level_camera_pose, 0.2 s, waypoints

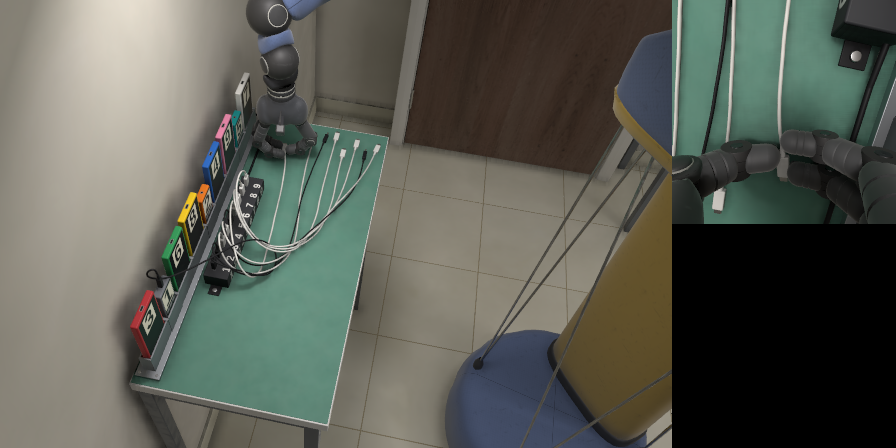R -76 1077 1033, 1 100 0, -100 1 6, 2, tips 0 -15 158, 15 6 160, -15 14 160. Base. Camera 1889, 3 79 61, 100 -4 0
R481769508501600500400501506002t500500500i500500500m500500500 B500500500

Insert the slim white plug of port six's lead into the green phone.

R481766508501600500400501506000t500502499i500498499m500498499
